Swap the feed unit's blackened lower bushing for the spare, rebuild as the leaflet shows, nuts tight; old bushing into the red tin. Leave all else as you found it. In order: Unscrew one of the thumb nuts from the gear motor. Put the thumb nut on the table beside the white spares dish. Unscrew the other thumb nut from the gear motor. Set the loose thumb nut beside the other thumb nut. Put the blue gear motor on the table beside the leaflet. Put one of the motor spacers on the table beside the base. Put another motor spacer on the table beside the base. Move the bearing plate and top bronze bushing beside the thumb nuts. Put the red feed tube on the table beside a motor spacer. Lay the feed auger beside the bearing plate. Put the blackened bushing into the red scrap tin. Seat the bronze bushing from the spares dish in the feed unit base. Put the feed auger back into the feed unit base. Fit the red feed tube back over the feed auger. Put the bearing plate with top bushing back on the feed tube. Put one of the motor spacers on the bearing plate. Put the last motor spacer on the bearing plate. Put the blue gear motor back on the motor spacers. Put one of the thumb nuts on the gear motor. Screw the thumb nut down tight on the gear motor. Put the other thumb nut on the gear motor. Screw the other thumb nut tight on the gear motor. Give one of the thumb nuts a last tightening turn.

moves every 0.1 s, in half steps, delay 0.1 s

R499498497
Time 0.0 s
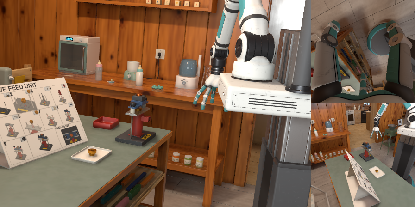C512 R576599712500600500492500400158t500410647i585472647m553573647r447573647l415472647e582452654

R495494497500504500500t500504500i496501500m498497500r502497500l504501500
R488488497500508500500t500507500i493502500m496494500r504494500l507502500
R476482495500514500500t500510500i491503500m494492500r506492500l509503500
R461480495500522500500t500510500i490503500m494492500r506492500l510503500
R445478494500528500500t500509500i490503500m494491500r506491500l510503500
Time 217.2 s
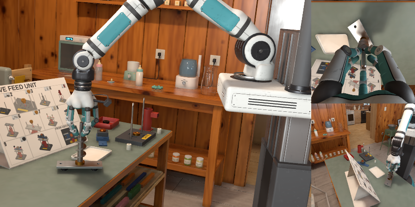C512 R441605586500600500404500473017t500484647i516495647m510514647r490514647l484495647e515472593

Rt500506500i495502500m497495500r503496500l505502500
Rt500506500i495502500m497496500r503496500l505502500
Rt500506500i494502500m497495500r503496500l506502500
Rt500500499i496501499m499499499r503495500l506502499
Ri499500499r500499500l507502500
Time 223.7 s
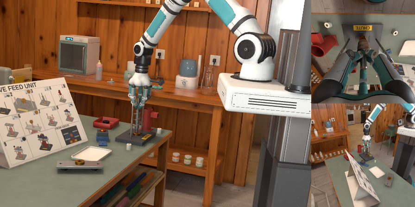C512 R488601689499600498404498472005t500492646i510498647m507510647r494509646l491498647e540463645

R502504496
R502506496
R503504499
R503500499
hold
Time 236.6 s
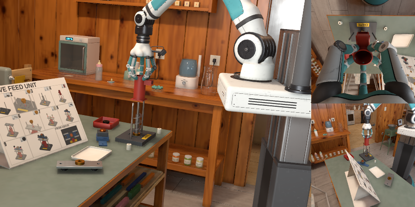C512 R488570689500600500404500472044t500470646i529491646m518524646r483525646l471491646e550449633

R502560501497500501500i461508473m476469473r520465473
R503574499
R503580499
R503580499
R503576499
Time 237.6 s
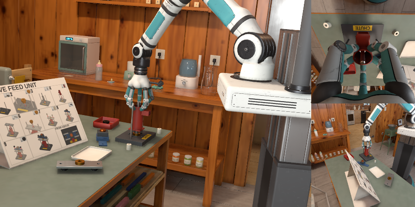C512 R488604689500600499404500472044t500470646i529492646m517524646r482525646l471490646e538465645

R503506499
Ri461507473m477469474r521466473l537514474
hold
hold
hold
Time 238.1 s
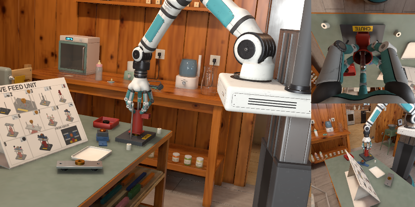C512 R488606689500600499404500472044t500470646i529491646m518524646r482525646l471490646e537466645

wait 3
R501500498
R503504499
R503504499
R503502499
R501500498
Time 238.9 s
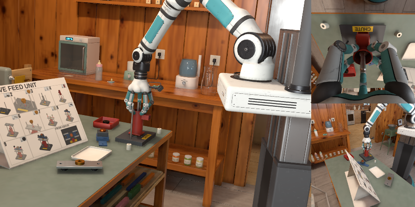C512 R488608689500600499404500472044t500470646i529491646m518524646r482525646l471490646e537467646

R501500498
R501500498
R504502497
Ri461506474
hold
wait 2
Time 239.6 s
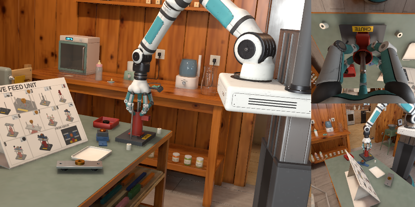C512 R488609689500600499404500472044t500470646i529491646m518524645r482525646l471490646e536467646

hold
R504494497
R504488497
R501484498
R501482498m476470475
hold
R503492499
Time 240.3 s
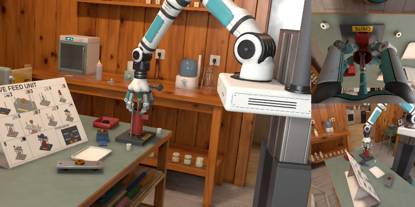C512 R488606689500600499404500472044t500470646i529491646m518524646r483525646l471490646e537466645

hold
hold
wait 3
R502500501
R502504501
R503504499
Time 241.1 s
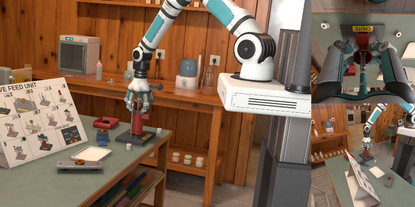C512 R488607689500600499404500472044t500470646i529491646m517524646r483525646l471490646e537466646

R501500498
R501500498
R501500498
R503502499
R503502499
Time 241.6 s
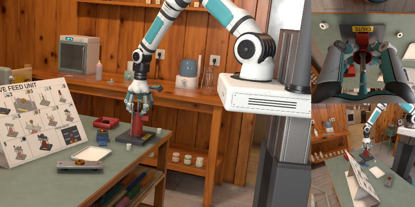C512 R488609689500600499404500472044t500470646i529491646m517524646r483525646l471490646e536467646

hold
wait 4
R501496498i461505474m477471476r520466473l538514473
R499500497503502499500t500523488i470507482m482477483r516473481l530511482
Rt500508497i488501496m493491496r506490496l511504496
Rt500499500i500500501m500500501r500500501l500500501
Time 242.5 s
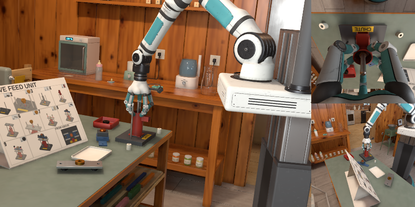C512 R488610689500600500404500473045t500469646i529491646m518524646r482525646l471490646e536468646

Ri501500500m500501500l499500500
Rr500500499
Rt500500499i500500499m500500499r500500499l500500499
Rt500498499i502500499m501502499r499502499l498500499
Rt500495500i505499500m503505500r497504500l496499500
Rt500495500i506498500m504505500r496505500l495499500
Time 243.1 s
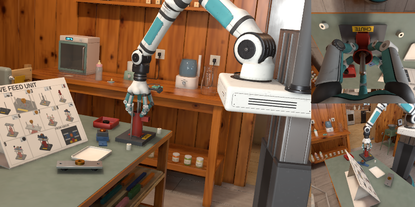C512 R488610689500600500404500473053t500465646i532490646m520527646r480528646l467489646e536468646

R503498499t500497501i504498501m503504501r497503501
Rr499501500l499500500
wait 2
Rl500500501
hold
R503496499
R503486499
R501474498
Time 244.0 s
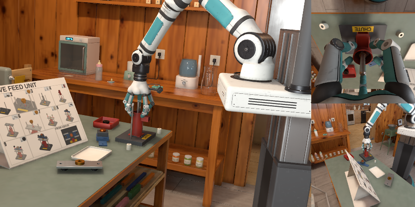C512 R488609689500600500404500473060t500462647i536488647m523531647r478531646l464488647e536467646

R501456498
R503442499
R503440499
R501446498
R501458498
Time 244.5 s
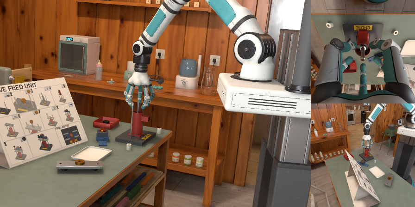C512 R488597689500600500404500473060t500462647i536488647m523531647r478531646l464488647e541460642

R501470498
hold
R503494499
hold
hold
hold
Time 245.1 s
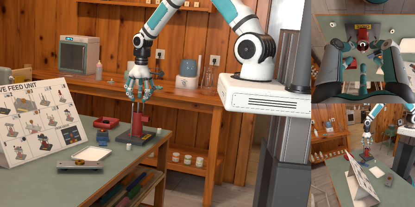C512 R488592689500600500404500473060t500462647i537488647m523531647r478531646l464488647e542458640

Rt500493502i511497503m504506502r495506502l489496503
Rt500476505i536489503m514519505r485520505l468489504
Rt500462503i561480492m524533502r478530503l442481494
Rt500458498i563479481m525535498r474535498l438480482
Rt500470495i543486480m518525495r481526495l454485480
Rt500484496r489515496
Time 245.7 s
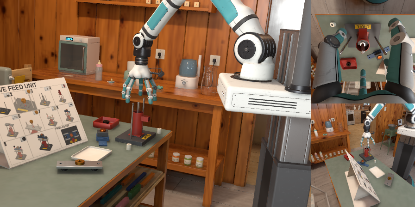C512 R488592689500600500404500473151t500416649i604466637m549568649r451567649l398467638e542458640

Rt500494498i509497492l490497492
Rl495499496
Ri503499498
R501498498t500505500m499499500r501498500
R496494489500504500500t500509500m497496500r504496500
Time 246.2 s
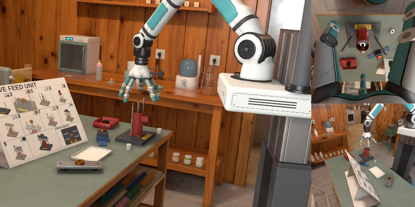C512 R488592688500600500404500473158t500413647i613463629m552571647r448572647l387464629e542458640

R491488476498510499500t500511500m495493500r505493500
R483488456500518500500t500510500m494492500r506492500
R475490437500524500500t500508500m494491500r506492500
R467494420500532500500t500506500m494491500r506491500
R462498411500536500500t500504500m493491500r506491500
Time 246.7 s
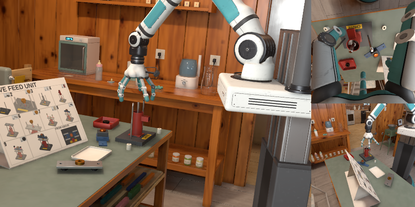C512 R482590676501600500400501491133t500426647i613463629m544560647r456561647l387464629e541455634

R460502408500536500500t500504500m493491500r507491500
R460504408499538502500t500506500m493491500r507491500
R462506409499538502500t500507500m493491500r507491500
R462508409499538502500t500508500m493491500r507491500
R460510408500538500500t500508500m493490500r507491500
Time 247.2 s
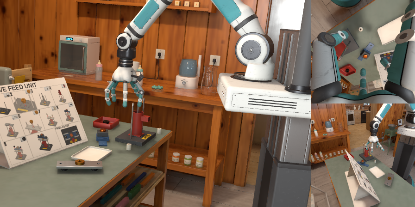C512 R470591651500600500404500527105t500435647i613463629m534547647r466547647l387464629e535455623

R462514409500538500500t500508500m494491500r507491500
R461516410499538502500t500508500m497496500r503496500
R461518410497538501500t500508500m498497500r503496500
R462520411497538501500t500509500
R462526411499538502500t500505500
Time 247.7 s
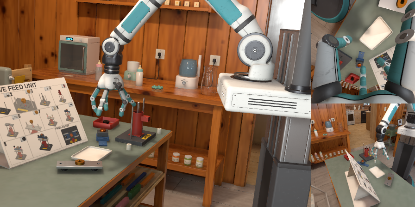C512 R459596626501600500419501559084t500447647i613463629m528539647r472539647l387464629e527459612

R462528413499538502500t500505500
R463532414500536500500t500506499i499500501m497495499r503495499l501500501
R464538417500536500500t500502500i499500500m500499500r500499500l500499500
R465544419499538502500t500501500
R467550425499538502500i500500499m501502500l500500499
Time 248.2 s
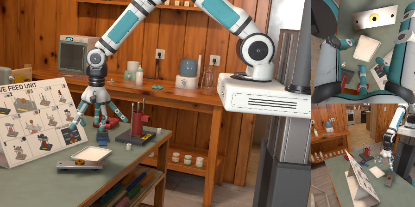C512 R448607603501600501445500583076t500453647i610464631m527537647r473537647l388463630e517469601

R469558430499538502500i504499496
R475564441499536502500i504499496l499500499
R482566454499532502500
R490558471499526502500i504499496l498499498
R494548484499520502500i504499496l496499496
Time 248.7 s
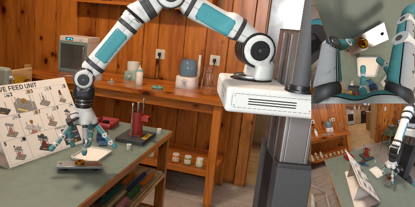C512 R442624588501600501473500596078t500453647i610464632m528538647r473537647l390464632e508484593

R498534495499514502500
R501524498499510502500
R502514501499506502500
R502508501499504502500
R501504503
